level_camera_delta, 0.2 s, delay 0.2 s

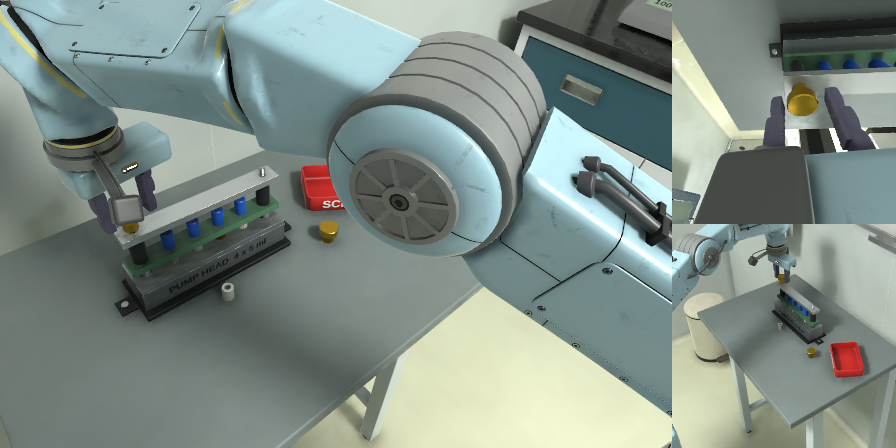R -216 374 374, 0 100 0, 63 0 78, 41. Camera 527, 6 69 72, 100 -8 0

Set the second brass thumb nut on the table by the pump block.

R493501515500601501500
